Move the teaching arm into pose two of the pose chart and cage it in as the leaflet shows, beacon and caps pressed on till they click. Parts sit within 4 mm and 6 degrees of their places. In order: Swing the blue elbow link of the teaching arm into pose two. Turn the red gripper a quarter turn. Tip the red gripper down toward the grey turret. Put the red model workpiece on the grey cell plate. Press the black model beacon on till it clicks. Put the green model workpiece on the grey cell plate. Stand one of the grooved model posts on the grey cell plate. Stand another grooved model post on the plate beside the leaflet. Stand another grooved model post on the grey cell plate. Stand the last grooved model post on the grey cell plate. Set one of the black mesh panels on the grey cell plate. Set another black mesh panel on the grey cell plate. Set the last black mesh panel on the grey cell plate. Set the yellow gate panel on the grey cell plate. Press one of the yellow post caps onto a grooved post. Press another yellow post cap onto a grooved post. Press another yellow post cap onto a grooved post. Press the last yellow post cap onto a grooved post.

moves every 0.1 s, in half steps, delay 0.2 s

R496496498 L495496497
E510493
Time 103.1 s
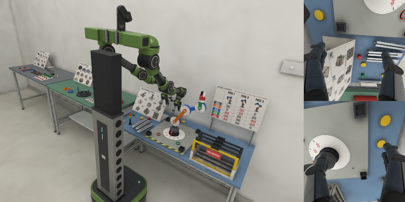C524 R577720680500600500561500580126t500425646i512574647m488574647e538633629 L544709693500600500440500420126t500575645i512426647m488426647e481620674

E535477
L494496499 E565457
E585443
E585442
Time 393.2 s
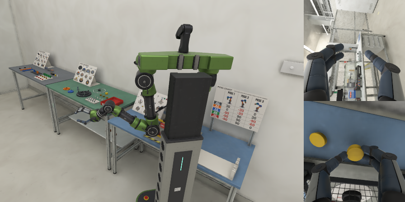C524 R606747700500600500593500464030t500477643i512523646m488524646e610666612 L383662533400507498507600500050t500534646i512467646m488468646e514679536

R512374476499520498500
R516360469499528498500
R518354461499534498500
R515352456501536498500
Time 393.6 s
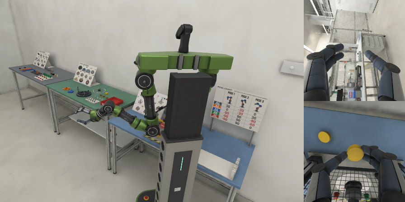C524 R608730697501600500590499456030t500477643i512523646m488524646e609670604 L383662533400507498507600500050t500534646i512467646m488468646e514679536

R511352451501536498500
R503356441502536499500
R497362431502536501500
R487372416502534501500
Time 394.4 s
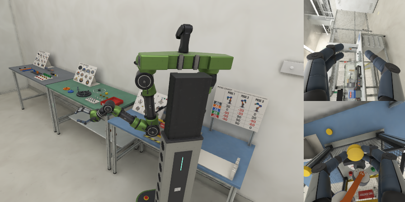C524 R607688677502600501568500427030t500477643i512523646m488524646e607676590 L383662533400507498507600500050t500534646i512467646m488468646e514679536

R489480470498506501500
hold
hold
hold
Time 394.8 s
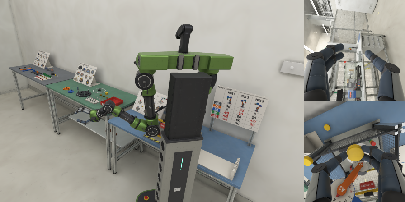C524 R604683671501600500564500423030t500477643i512523646m488524646e606677587 L383662533400507498507600500050t500534646i512467646m488468646e514679536

hold
B499500499
B493502490
B481507473
B469512457
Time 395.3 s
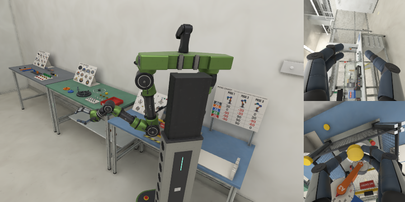C524 R605683670501600500563500423030t500477643i512523646m488524646e606677586 L383662533400507498507600500050t500534646i512467646m488468646e514679535

B461515446
B458515441
B460515443
B467512453
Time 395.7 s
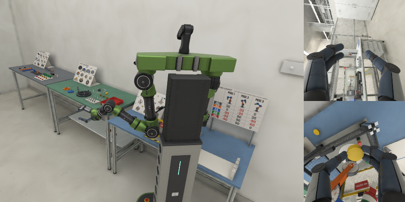C524 R622683647500600500552500415030t500477643i512523646m488524646e612677560 L383661542401507512507600499050t500534646i512467646m488468646e513679525

B478508468
R498504512 B491503486
hold
hold
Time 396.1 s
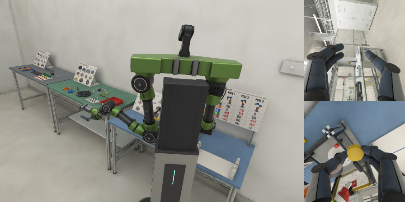C524 R634682623500600501541500409030t500477643i512523646m488524646e614677543 L384662548403507524507600499050t500534646i512467646m488468646e511679517

hold
hold
hold
hold
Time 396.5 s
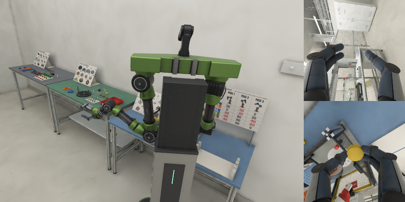C524 R634683626500600500541499409030t500477643i512523646m488524646e614677544 L384662551403507524507600498050t500534646i512467646m488468646e512679518

hold
hold
hold
hold
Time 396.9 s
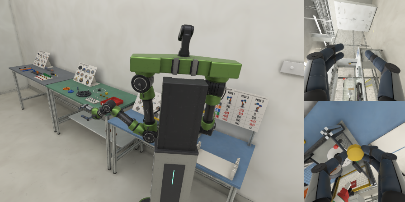C524 R634683624500600500541500409030t500477643i512523646m488524646e614677544 L384662549403507524507600498050t500534646i512467646m488468646e511679518

hold
hold
R500502516
R500508540
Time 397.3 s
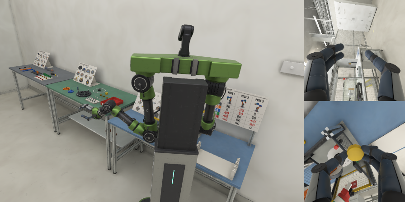C524 R634683625500600500541500409030t500477643i512523646m488524646e614677544 L384662550403507524507600498050t500534646i512467646m488468646e511679518

R501516568 L500500500
R501524588
R501528598
R499530596
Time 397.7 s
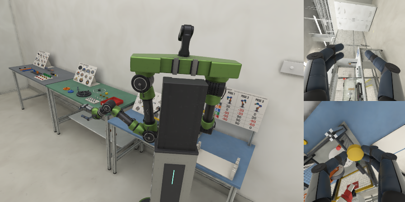C524 R634685631500600500541500409030t500477643i512523646m488524646e615675550 L384662550403507524507600498050t500534646i512467646m488468646e511679518

R501534576
R501534552
R500526526
hold
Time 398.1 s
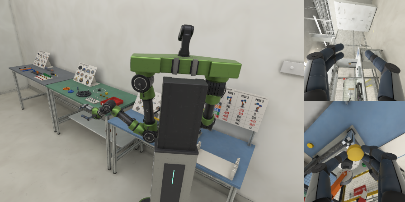C524 R634690646500600499541499409030t500477643i512523646m488524646e617672557 L384662550403507524507600498050t500534646i512467646m488468646e511679518

hold
hold
hold
hold
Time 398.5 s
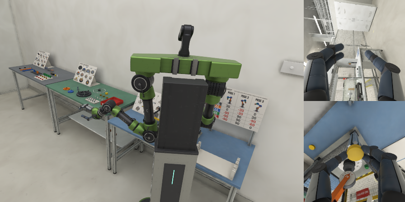C524 R635692648500600500541500409030t500477643i512523646m488524646e616672558 L384662550403507524507600498050t500534646i512467646m488468646e512679518

R500506500500502502500t500529488i500472488m500473489
R498514500498502502500
R500518500
R500518500498500502500
R500516500
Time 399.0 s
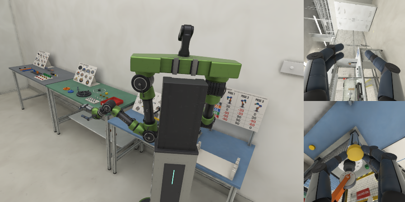C524 R634694649500600499541499409030t500476644i512523646m488523646e616672558 L384662550403507524507600498050t500534646i512467646m488468646e512679518

R500514498
R500514498
R500512498
hold
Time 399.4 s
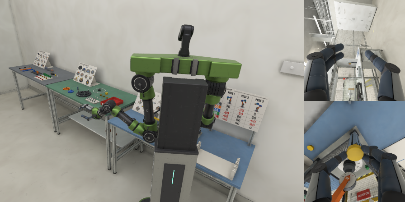C524 R634697649499600499541499409030t500476644i512522646m488523646e616672557 L384662550403507524507600498050t500534646i512467646m488468646e512679518

R500504498
hold
hold
hold
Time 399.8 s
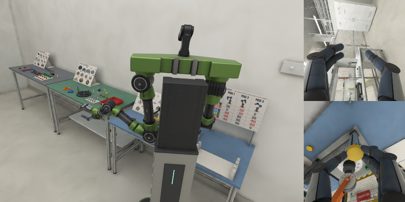C524 R634698649499600499541499409030t500476644i512522646m488523646e616672557 L384662550403507524507600498050t500534646i512467646m488468646e512679518

R500504498
R500508498
R498512498
R498514498
hold
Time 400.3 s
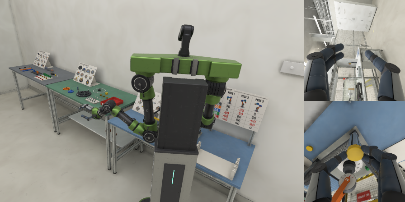C524 R634699649499600499541499409030t500476644i512522646m488523646e616673557 L384662550403507524507600498050t500534646i512467646m488468646e512679518

R500510498
hold
hold
R500504498
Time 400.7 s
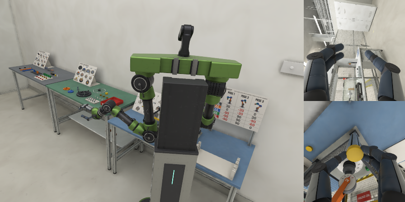C524 R634700649499600498541499409029t500476644i512522645m488522645e616672557 L384662550403507524507600498050t500534646i512467646m488468646e512679518

R500498498
R500492498
R500488498
R500488498
R500488498i500474489m500475490
hold
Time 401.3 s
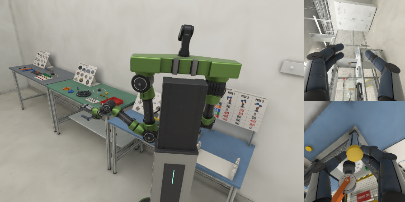C524 R634699649499600498541499409029t500476644i512522645m488522645e616673557 L384662550403507524507600498050t500534646i512467646m488468646e511679518

hold
hold
hold
R500502498
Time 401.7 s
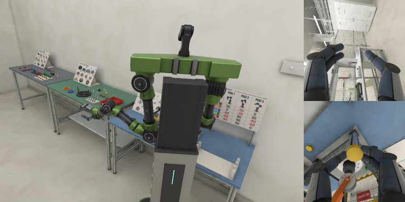C524 R634698649499600498541499409029t500476644i512522645m488522645e616672557 L384662550403507524507600498050t500534646i512467646m488468646e511679518

R500508498t500524491i500480493m500481494
R500508498t500508498i500493498m500493498
Rt500499500i500501500m500501500
Rt500498500i500502500m500502500
Rt500497500i500503500m500503500
